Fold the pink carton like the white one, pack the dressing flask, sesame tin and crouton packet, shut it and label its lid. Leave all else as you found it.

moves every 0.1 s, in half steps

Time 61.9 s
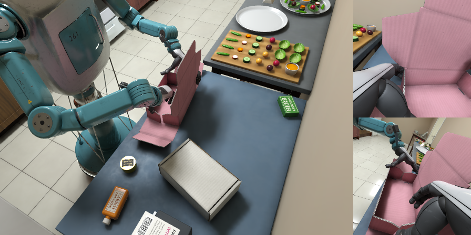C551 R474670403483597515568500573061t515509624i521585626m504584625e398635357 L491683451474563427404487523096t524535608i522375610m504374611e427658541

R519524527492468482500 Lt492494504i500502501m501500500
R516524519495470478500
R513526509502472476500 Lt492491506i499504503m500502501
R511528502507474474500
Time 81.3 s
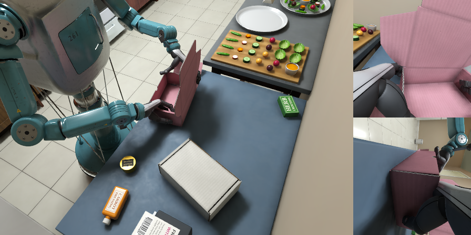C551 R482688400575563482530491595005t516536623i522555625m504557624e373651362 L490683450474563427403487522096t522537606i520371607m504370608e427658541

hold
hold
Lt493494504
R500534497 L502510501m500502501
R501532498489490491500 L509498521t493495503i501503502
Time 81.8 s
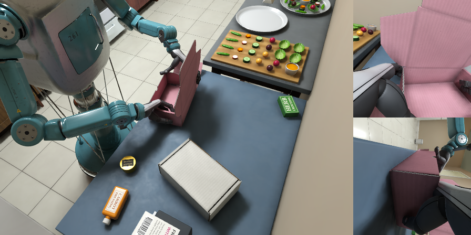C551 R482688400575563482530491595005t516536623i522556625m504557624e373651362 L490683451474563427403487523096t523536607i520371607m504370609e427658541

R500528500485490495500 L516486543t493496503
R502524501483490498500 L517478560501506493500
R503520500484494500500 L510476564502510491500t496502498i500498499m500499499
R501520498489496498500 L492482567506518487500t498503498
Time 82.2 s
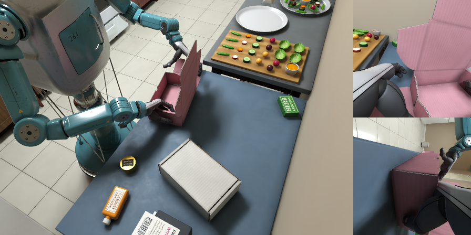C551 R482688400573565479527500596005t516537623i522556625m504557624e376651362 L492679461474565429404490526096t516532609i521373609m504372610e428654551

L477492573510524482500t499503498
L470500569510526482500
R501520498495500496500 L473502559510524485500
L484502534506514490500
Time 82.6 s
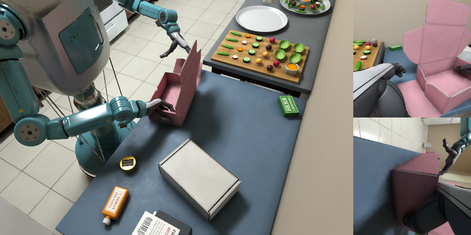C551 R482688400573565479527502596005t516536623i522556625m504557624e376650362 L486678476471573439409499542096t515535608i521371608m504371609e425646565

L495504512503506497500
hold
hold
hold
Lt500498502i500502503m500501502
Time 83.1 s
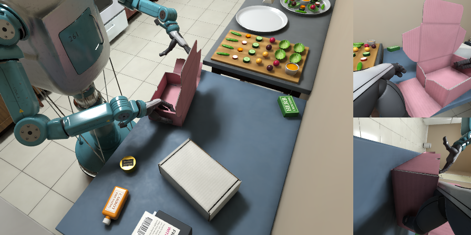C551 R482688400573565478526502596005t516536623i522556625m504557624e376650362 L486678478471575440410500544096t515535608i521371608m504371609e425645567

Lt501493507i500508508m500505506
Lt500486511i500514511m500513511
Lt498481513i500517512m500517512
Lt500484509i500515509m500512509
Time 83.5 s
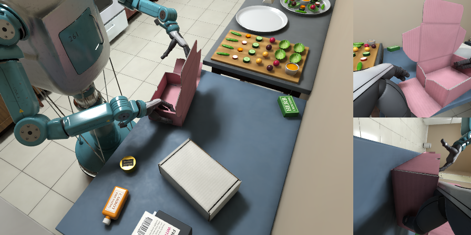C551 R482688400573565478526502596005t516536623i522556625m504557624e376650362 L486678478471575440410500544096t514520620i521385620m504385621e425645567

Lt503490505m500508505
Lt501495502i500507502m500507503
Li500503501m500506502
L501502498t499493502i500503501m500506502
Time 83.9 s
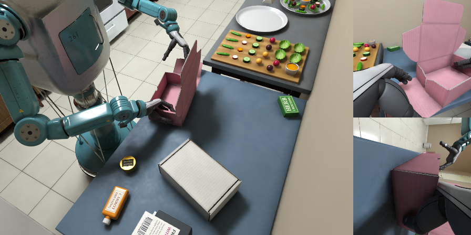C551 R482688400573565478526502596005t516536623i522556625m504557624e376650362 L486678478471575440410500544096t515512623i521394624m504393625e425645567

L495502493505510497500t500488502i500507502m500509501
L487504484511520494500t500484501i500513501m500513500
L487506478514526493500t500487500i500514501m500512500
L487508478512524492500t500490500i500511500m500512500
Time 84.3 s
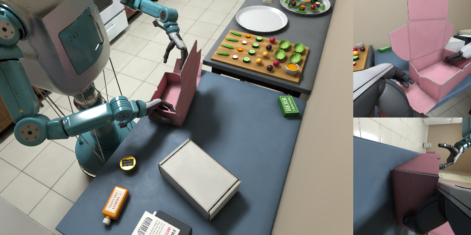C551 R482688400573565478526502596005t516536623i522556625m504557624e376650362 L483679475466580450417500556074t516496624i521408626m504406625e429644565

L490512478511518494500t500496500i500504500m500510500
L493514478507512495500t500496500i500504500m500505500
L495516478505508497500i500504500m500504500
L495516478t500496500i500502500m500499500
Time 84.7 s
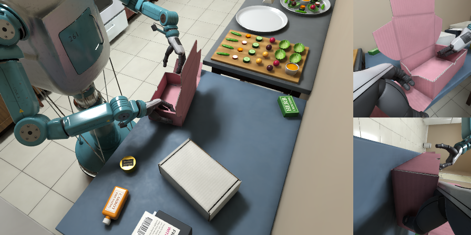C551 R482688400573565478526502596005t516536623i522556625m504557624e376650362 L481682471466584457422500563063t515492625i521414626m504414625e431645561

L493510468501502498500t499500500m500502500
L491506458t500498500i500501500
L490502457t500494500i500504500m500503500
L489502461t500501500i500501500m500501500
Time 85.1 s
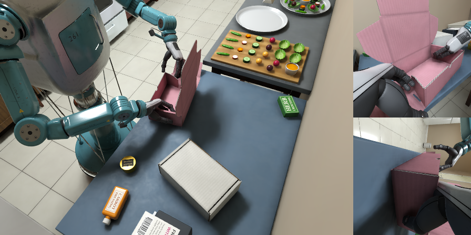C551 R482688400573565479526502596005t516536623i522556625m504557624e376650362 L478683463466584458423500563057t515488625i521416626m504415625e432649556

L484500463
L480500465
L472502471
L466502478
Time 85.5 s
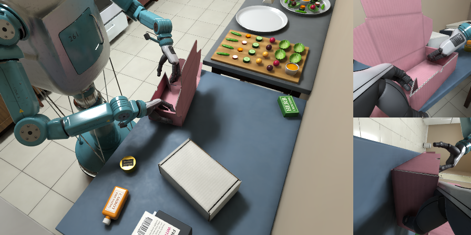C551 R482688400573565479526502596005t516536623i522556625m504557624e376650362 L473683456466584458423500563061t515491625i521415626m504416625e432652552

L476502488i501499500
L494498498
L519482511
L540460527
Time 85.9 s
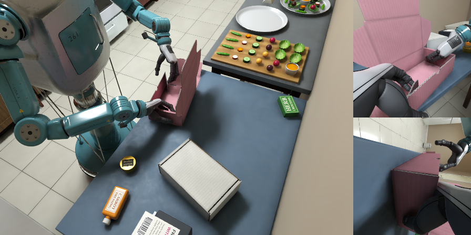C551 R482688400573565479526502596005t516536623i522556625m504557624e376650362 L474680457466584458423500563061t515491625i521414626m504416625e431652552

L553446546
L556444561i500501500
L557462578
L558486592
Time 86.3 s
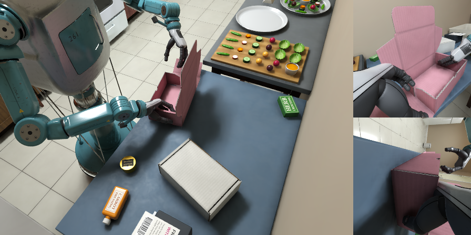C551 R482688400573565479526502596005t516536623i522556625m504557624e376650362 L485671471466584458423501563061t515491625i522415626m504415625e436644560

L558504598
L556514598
L554526597
L552534593
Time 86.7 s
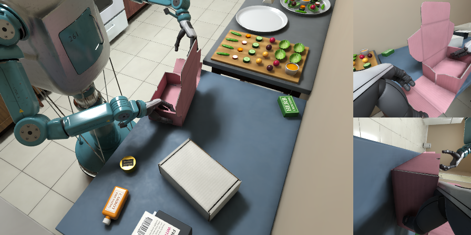C551 R482688400573565479526502596005t516536623i522556625m504557624e376650362 L496674492466584457423501563061t515491625i522415626m504415625e435637568

L541534572
L526528549
L515516526
hold
